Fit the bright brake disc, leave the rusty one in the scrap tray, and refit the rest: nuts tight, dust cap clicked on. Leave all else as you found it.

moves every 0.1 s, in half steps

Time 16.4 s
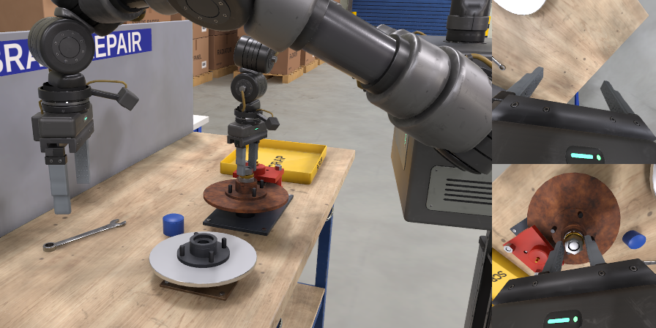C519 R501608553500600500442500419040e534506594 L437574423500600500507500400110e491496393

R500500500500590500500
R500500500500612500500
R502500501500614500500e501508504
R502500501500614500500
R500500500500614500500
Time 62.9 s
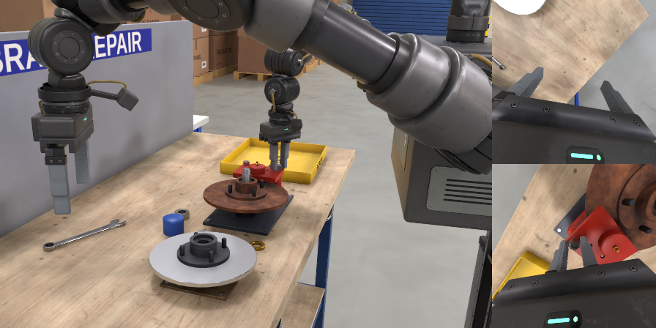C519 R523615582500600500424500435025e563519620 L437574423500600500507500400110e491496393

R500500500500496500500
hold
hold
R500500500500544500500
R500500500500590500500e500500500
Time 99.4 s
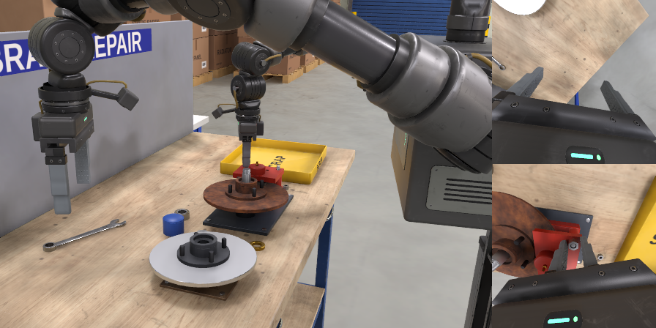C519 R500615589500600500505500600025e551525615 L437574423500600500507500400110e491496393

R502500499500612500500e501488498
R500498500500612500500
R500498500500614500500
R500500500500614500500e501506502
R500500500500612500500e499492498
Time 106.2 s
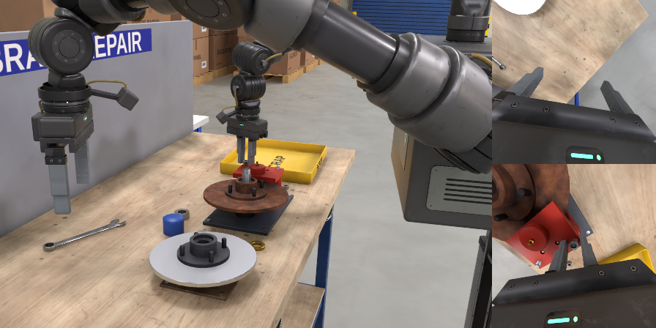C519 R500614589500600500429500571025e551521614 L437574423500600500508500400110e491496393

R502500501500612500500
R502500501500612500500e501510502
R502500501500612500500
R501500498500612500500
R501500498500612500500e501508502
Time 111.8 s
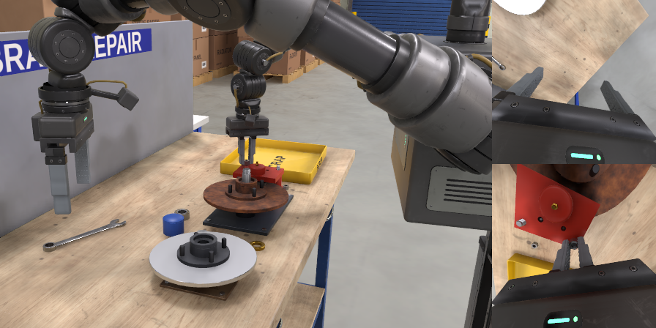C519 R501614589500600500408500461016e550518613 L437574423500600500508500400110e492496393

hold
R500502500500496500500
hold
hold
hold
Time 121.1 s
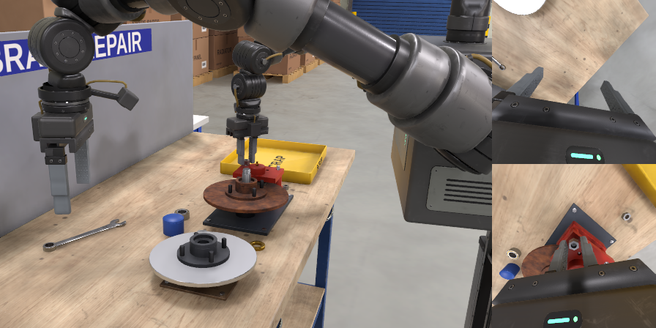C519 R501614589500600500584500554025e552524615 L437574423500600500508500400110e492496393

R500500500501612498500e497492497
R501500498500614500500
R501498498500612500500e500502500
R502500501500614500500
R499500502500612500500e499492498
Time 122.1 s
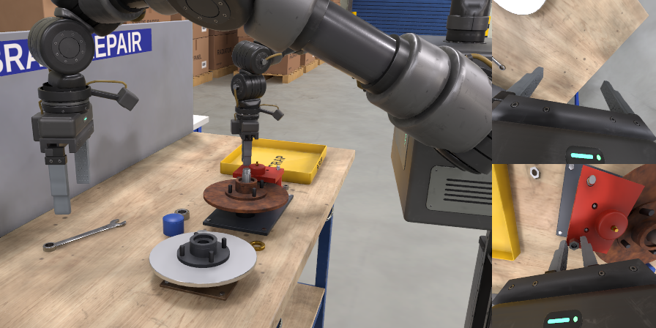C519 R501614589500600500507500400025e552524615 L437574423500600500507500400110e491496393

R500496500500552500500
R500498500500524500500
hold
R500500500
R500500500500500500475
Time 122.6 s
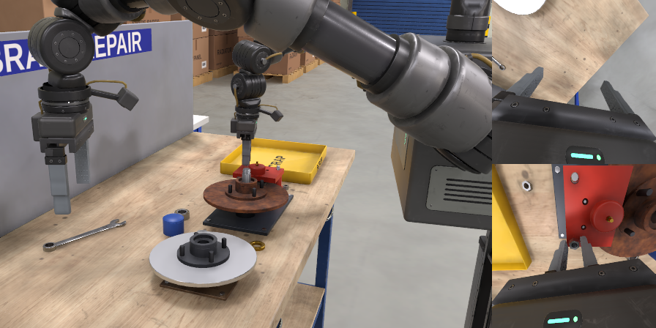C519 R501613589500600500491500400025e551523615 L437574423500600500508500400110e491496393

hold
hold
hold
hold
hold
R500500500500456500500
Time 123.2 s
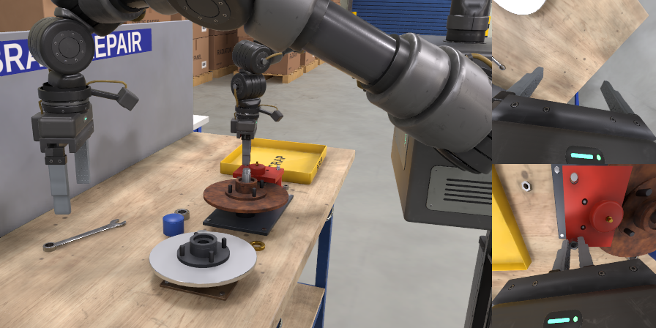C519 R501613589500600500494500400016e551523615 L437574423500600500508500400110e492496393

R500500500500412500500e501488498
R500500500500388500500
R500500500500386500500
R500500500500388500500e497486495
R500500500500388500500
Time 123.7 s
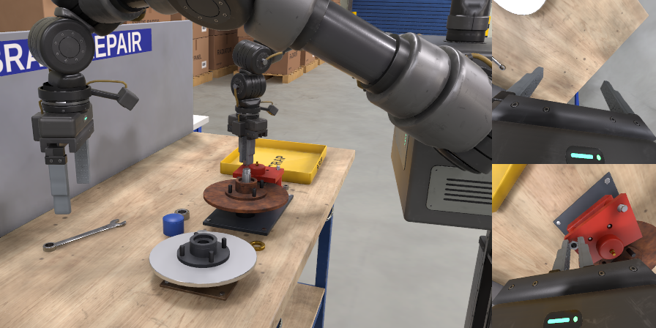C519 R501613589500600500579500439016e551520614 L437574423500600500507500400110e491496393

R502500501500388500500
R502500501500388500500
R502500501500388500500
R500500500500388500500
R500500500500388500500
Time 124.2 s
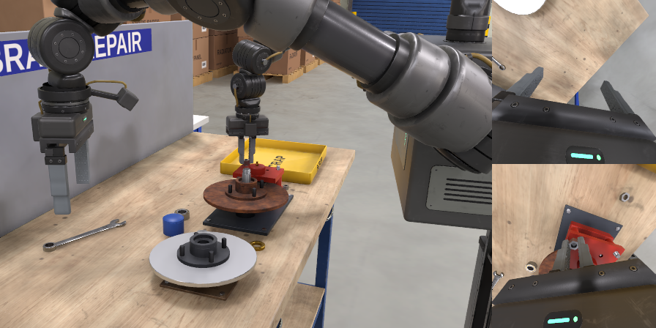C519 R501613589500600500594500533016e551518613 L437574423500600500508500400110e491496393

R500500500500388500500e501506502
R500500500500388500500
R502500501500386500500
R502500501500386500500
R502500501500388500500e501504502
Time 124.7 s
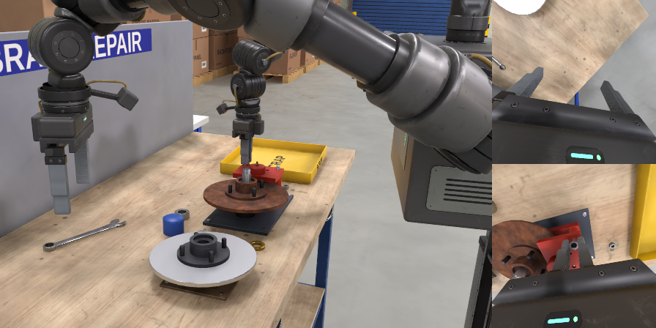C519 R501613589500600500523500597016e550518613 L437574423500600500508500400110e492496393

R502500501500388500500
R502500501500388500500
R502502501500388500500
R502502501500388500500e501508502
R502502501500388500500
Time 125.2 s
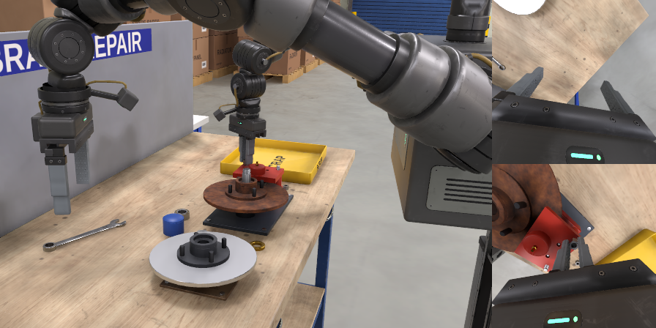C519 R501613589500600500431500572016e551518613 L437575422500600500508500400110e491496393

R502502501498396499500
R500502500500432500500
R500502500500472500500
hold
hold
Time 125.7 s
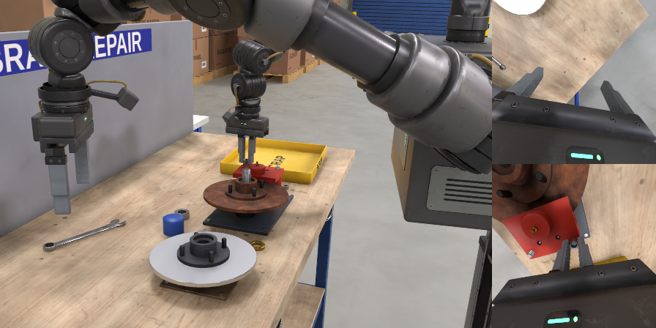C519 R501613589500600500408500539016e551518613 L437574423500600500507500400110e491496393

R500496500
R500490500
hold
hold
hold
hold
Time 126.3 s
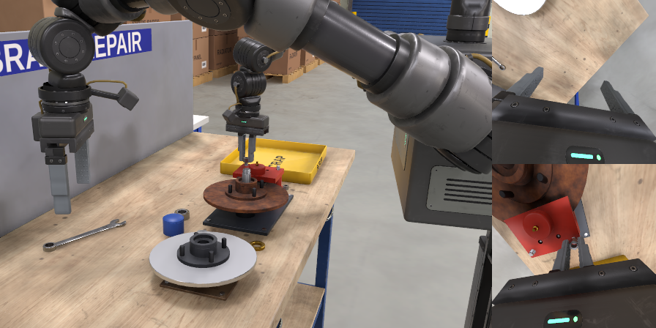C519 R501612589500600500408500539016e551517613 L437574423500600500507500400110e491496393

R503480505500504500500
R509466513500510500500
R526484539500522500500
R542520564500534500500
R549550576500540500500
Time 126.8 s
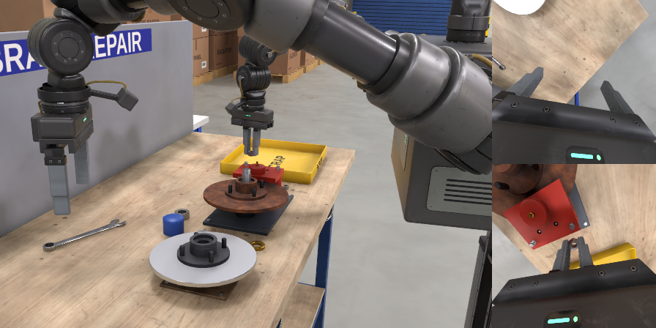C519 R505610596500600500415500552016e558518617 L437574422500600501508501400110e491496393

R547564574500540500500
R541572566500540500500
R536578554502538501500e533560522
R524584534502530501500e515562513
R513582518500520500500e501560504
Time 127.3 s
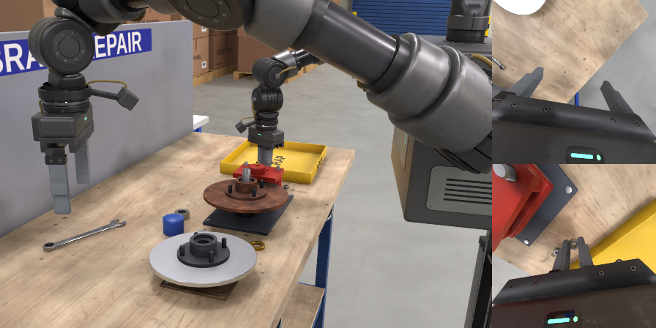C519 R515629612500600500437500577016e567531624 L437574423500600500508500400110e492496393

R504564507500510500500e494542500
R501542502e494528498
R499518498
R499506498500500500510
R501500498500500500509
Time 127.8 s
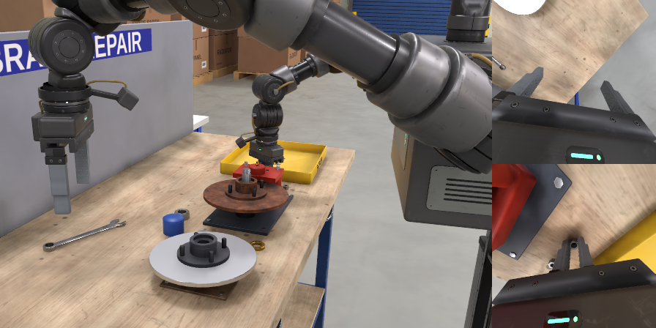C519 R515639612500600500440500580016e566538624 L437574423500600500507500400110e491496393

hold
hold
R500500500
hold
hold
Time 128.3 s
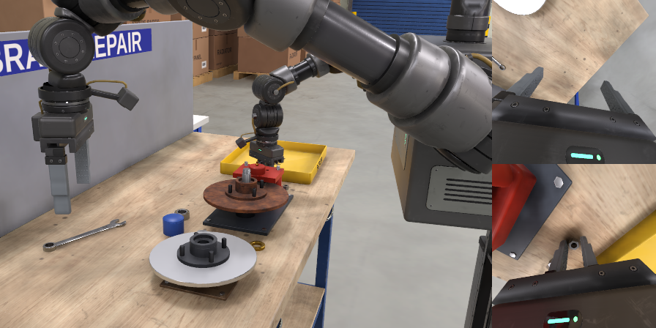C519 R515639612500600500440500580025e566538624 L437574423500600500507500400110e491496393

R500474500
R500448500
R500424500
R501418498500504500540
R498420493500516500540
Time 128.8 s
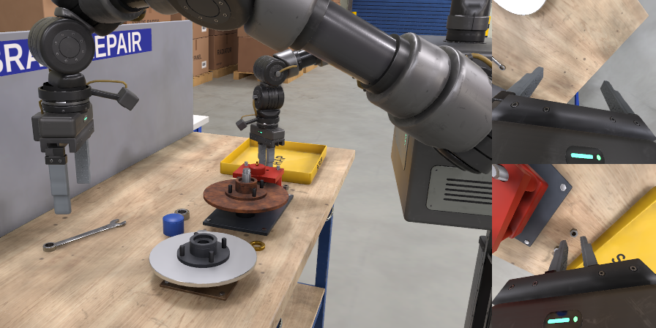C519 R515623612500600500442500581031e570532625 L437574423500600500507500400110e491496393

R498432485500530500540
R495440476500538500540e499466496
R493446467501540498540e488458490
R492452456501538498536e484460489
R492458450500538500500e481462486
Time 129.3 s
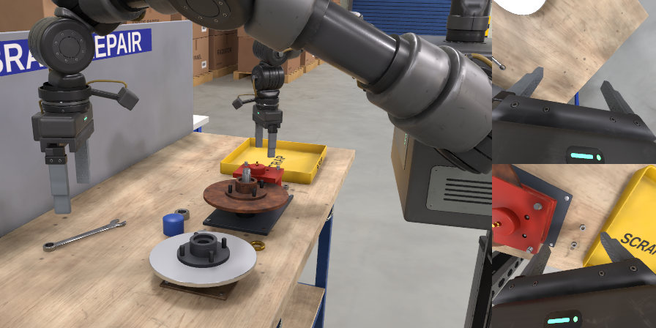C519 R514609604500600500471500596102e569523624 L437574423500600500508500400110e492496393

R490464447498538499500e478462483
R489468445498540499500e474468482
R490474441500540500500
R490478439500538500500e469474479
R489486437500538500500e465468475
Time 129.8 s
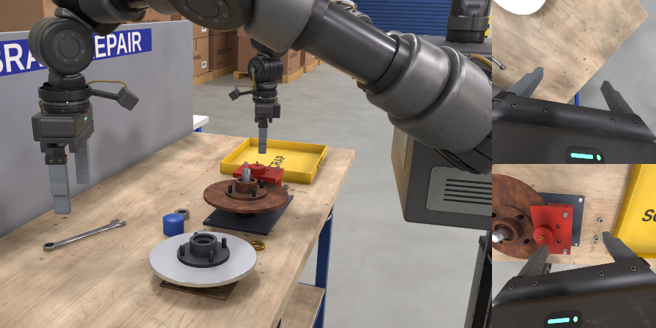C519 R511602590500600500506500600103e562516619 L437574423500600500507500400110e492496393

R489494437498538499500e462476474
R491512445498538499500
R493532459500532500500
R496558476500520500500
R498574491
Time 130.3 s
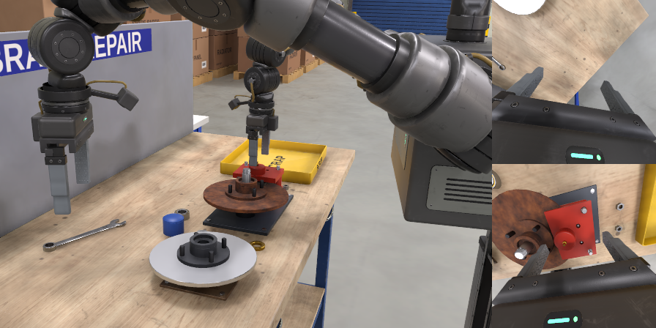C519 R510610578500600500531500595103e553515614 L437574422500600500508500400110e491496393

R502568501
R499546502
R500522500
hold
hold
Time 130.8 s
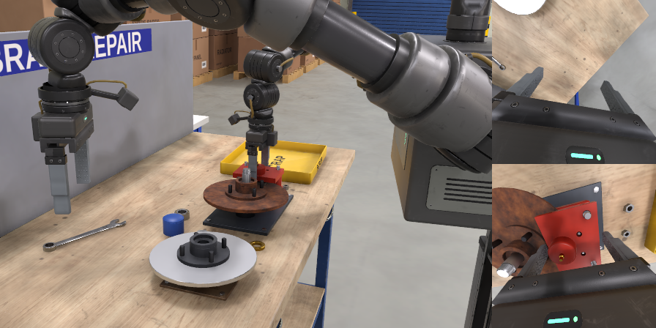C519 R509618579500600500531500595103e551522615 L437574423500600500507500400110e491496393

hold
hold
R500500500500502500460
R500500500500502500460
R500500500500500500460
R500500500500498500460
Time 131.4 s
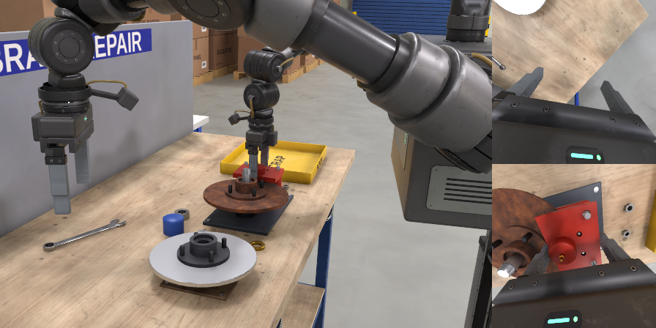C519 R509618579500600500531500595089e551522615 L437574423500600500507500400110e491496393

R500500500500500500490
R500500500500500500490
R500500500500500500490
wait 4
R502478501
R500454500500498500500
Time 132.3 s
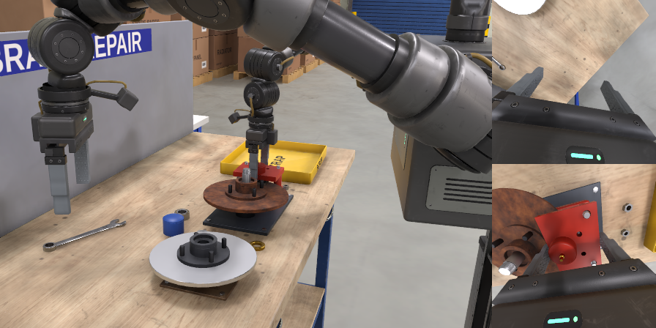C519 R509616579500600500531500595089e551522615 L437575423500600500508500400110e491496393

R487434502500492500500
R472432504500482500500
R436450513501470502500
R412478516502464501500
R401500517500462500500
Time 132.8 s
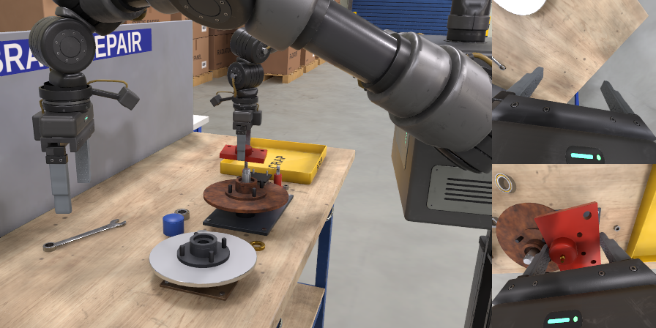C519 R496605581500600500510500599088e547515610 L437574423500600500508500400110e491496393

R401512517500460500500
R405522519499460502500
R410532518501460502500
R414544517501460502500
R419554514502462501500
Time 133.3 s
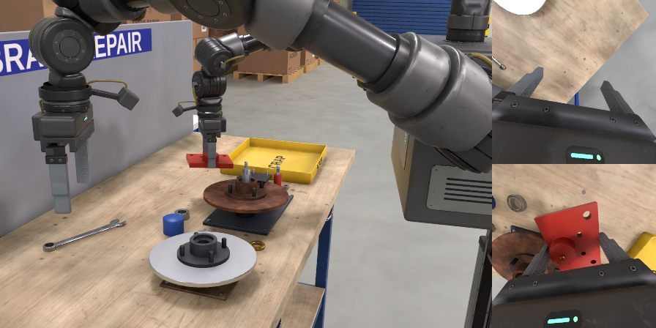C519 R473614586501600500475500597088e531520597 L437574423500600500507500400110e491496392

R443570511500468500500e447562452
R465582507500474500500e466580474
R488588505499484502500e483574487
R499582504
R502564501
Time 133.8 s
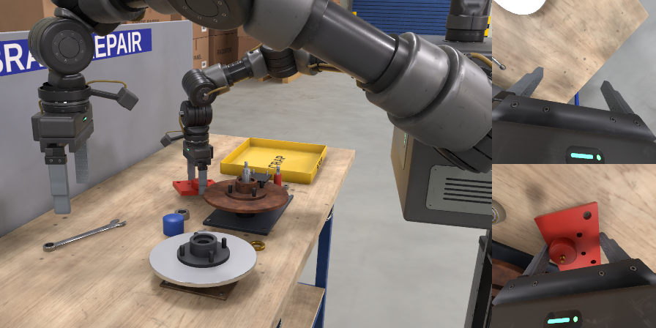C519 R466635587501600499460501591088e522537589 L437574423500600500507500400110e491496393

R502542499
R501518498
R502508499500500500510
hold
hold
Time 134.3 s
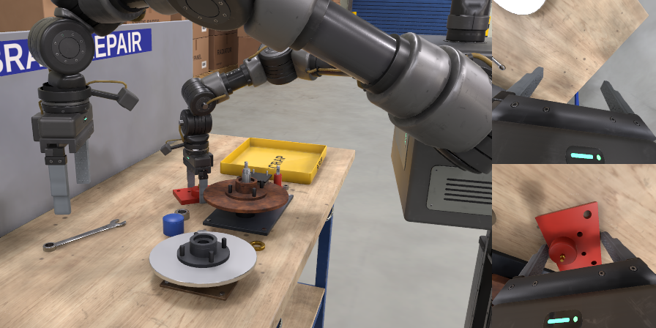C519 R466639587501600500459500591099e521541587 L437574423500600500508500400110e491496393

hold
R500500500
hold
hold
hold
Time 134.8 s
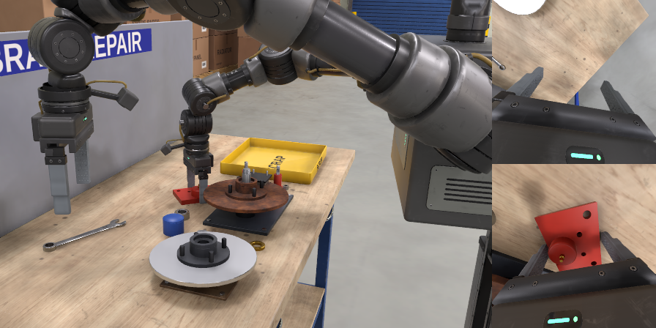C519 R466639587501600500460500591099e521541588 L437574423500600500508500400110e491496393

R500476500
R500450500
R500424500500498500500
R507414498500492500481
R521416493500480500500
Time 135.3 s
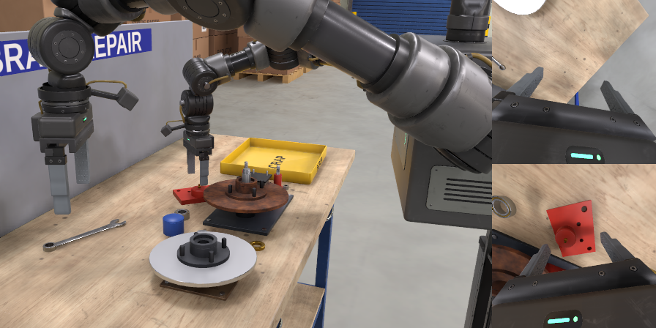C519 R467623586500600500456500590089e523532590 L437574423500600500508500400110e491496393

R538430492500470500500
R555442489500464500500
R565450485500462500500
R572458481500462500500
R574466482501462498500
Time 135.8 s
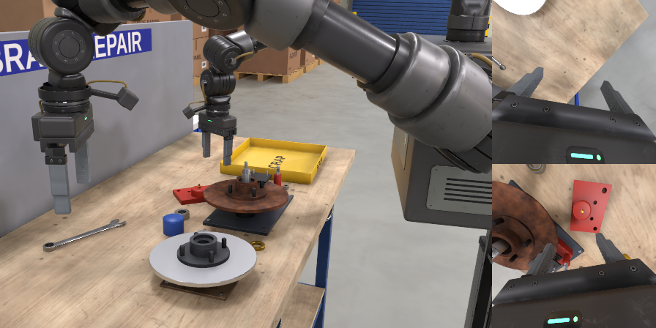C519 R482610583499600500430499571080e535519601 L437574423500600500507500400110e491496393

R576472480499462498500
R576478480499462498500
R581484480498462499500
R580492481500464500500e546486528
R574508482500464500500e537496523
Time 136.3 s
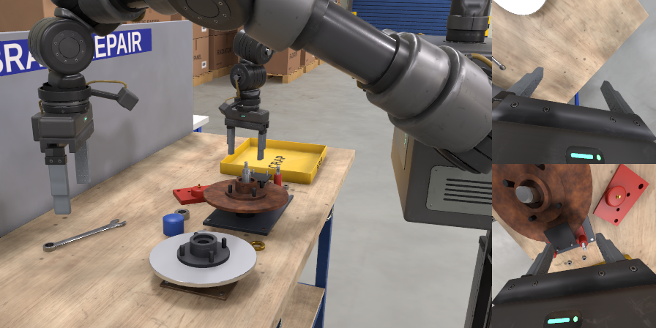C519 R502606578499600501410499544080e548514610 L437574423500600500507500400110e491496393

R563530483501464498500e524510519
R540556491499476498500e506530514
R516572496
R502564501
R498546499
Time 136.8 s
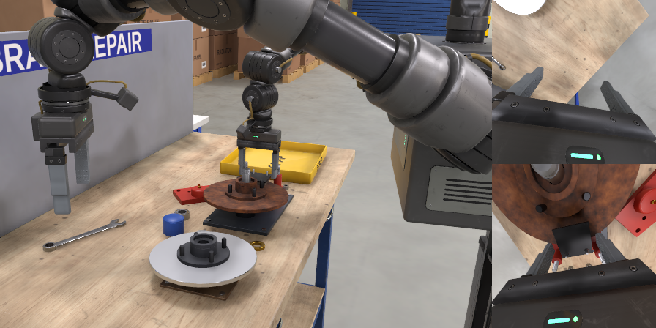C519 R509619577500600500405500531080e549521613 L437574423500600500508500400110e492496393

R500522500
hold
hold
hold
hold
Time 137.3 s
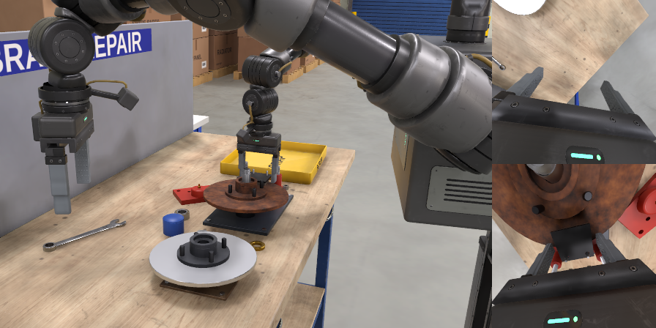C519 R509621577500600500405500531080e548523613 L437574423500600500507500400110e492496393

R500500500500500500460
R500500500500500500460
R500500500500500500460
R500500500500500500460
R500500500500500500490
R500500500500500500490
R500500500500500500490
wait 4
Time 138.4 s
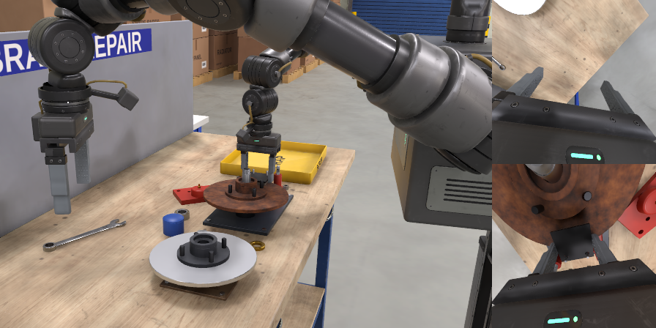C519 R509621577500600500405500531063e548523613 L437574423500600500507500400110e492496393

R500480500
R500458500
R498438501
R495430509
R479438538
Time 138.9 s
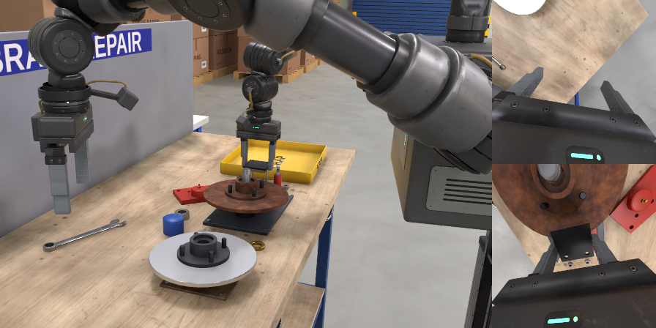C519 R508611578500600500405500531063e551517613 L437574423500600500508500400110e492496393

R462460568e516476503
R452484588
R448504593
R448522593
R450534588
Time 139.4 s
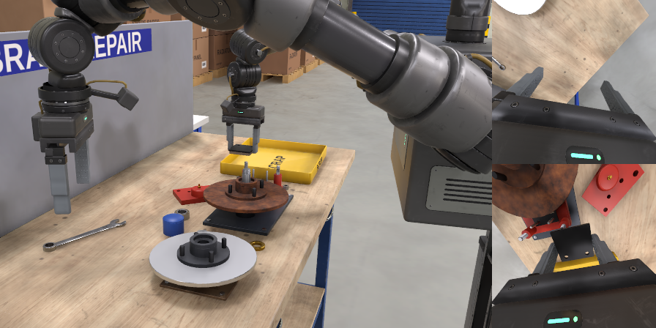C519 R497608598501600499405501531063e551516613 L437574423500600500507500400110e492496393

R456550581e471546494
R460564574
R468580561
R474590549
R483588529
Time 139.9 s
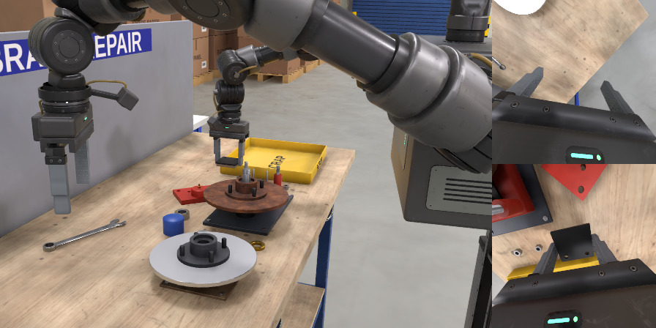C519 R487625616501600499405501531063e543529610 L437574423500600500507500400110e491496393

R492582514
R499560504
R500538500
R500516500
R502506501500500500511
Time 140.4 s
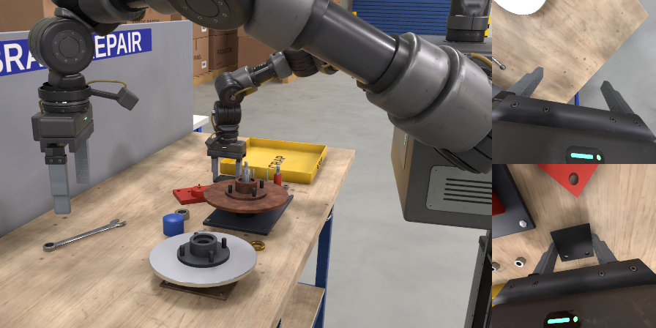C519 R486639618500600500405500531063e539538608 L437574423500600500507500400110e491496393

R500502500
hold
hold
hold
hold
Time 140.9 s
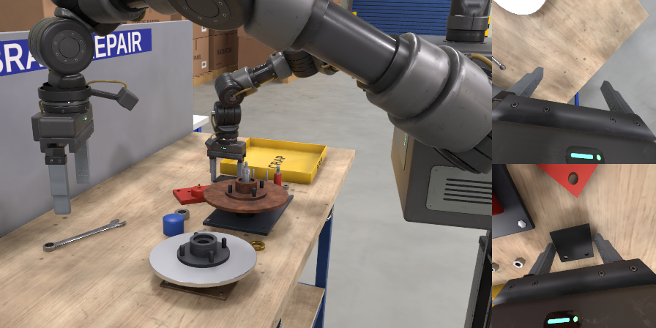C519 R486639618500600500405500531074e539539608 L437574423500600500507500400110e491496393

R502474499
R501448498500500500496
R502420492500502500500
R505406483498506501500
R507402460495508503500
